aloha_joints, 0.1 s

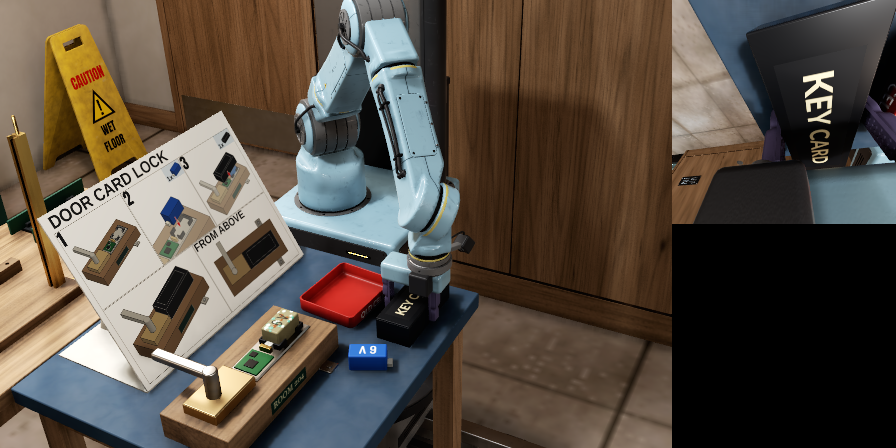R joints -51 40 -4 97 -9 51 31, 417 404 800, -1 0 -100, 1 -100 0, 68. Torso joints 400. Camera 1418 889 1626, -72 -47 -51, -51 86 -6
[-0.895, 0.690, -0.074, 1.691, -0.154, 0.890, 0.539, 0.94, 0.400]

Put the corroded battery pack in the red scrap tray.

[-0.900, 0.676, -0.076, 1.681, -0.164, 0.917, 0.536, 0.94, 0.400]
